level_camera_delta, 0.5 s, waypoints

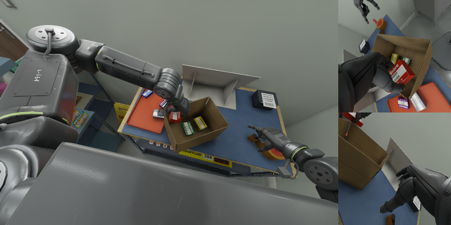R 351 464 146, -6 97 25, -22 -26 94, 61, tips 12 -11 103, 13 89 103, 5 37 62, -8 34 55, -18 33 50. L 32 450 252, -30 94 18, -94 -32 10, 30, tips 13 -8 105, 13 -65 105, 5 -38 53, -8 -36 47, -18 -35 43. Base. Head 12 60. Camera 1558, 0 87 50, 100 0 0

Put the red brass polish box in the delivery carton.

R499500500t500499501i500499500m500500500r500500500l500500500 L544516511503478490485t501487499i500513498m500500500r500501500l501501500 B500500500 E499500
